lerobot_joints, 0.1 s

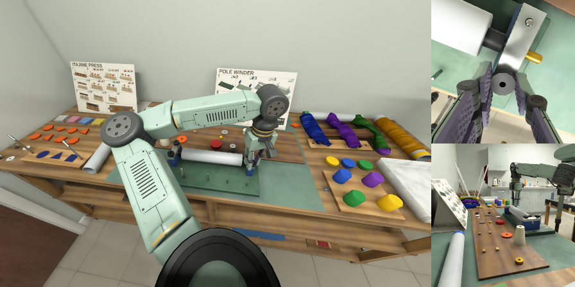R joints -45 100 73 126 72 98 80, 572 -125 103, 0 0 -100, 28 -96 0, 24. Torso joints 618. Base. Head 2 45. Camera 237 2 531, 71 2 -71, 3 -100 0
{"j1.pos": -44.6, "j2.pos": 99.9, "j3.pos": 72.9, "j4.pos": 125.6, "j5.pos": 71.7, "j6.pos": 97.8, "j7.pos": 80.1, "grip.pos": 20, "t1.pos": 618.5, "forward.pos": 0.0, "left.pos": 0.0, "turn_left.pos": 0.0, "pan.pos": 1.8, "tilt.pos": 45.0}

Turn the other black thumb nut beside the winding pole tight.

{"j1.pos": -44.6, "j2.pos": 99.6, "j3.pos": 72.5, "j4.pos": 125.6, "j5.pos": 72.0, "j6.pos": 98.3, "j7.pos": 108.4, "grip.pos": 0, "t1.pos": 618.4, "forward.pos": 0.0, "left.pos": 0.2, "turn_left.pos": 0.0, "pan.pos": 1.8, "tilt.pos": 45.0}
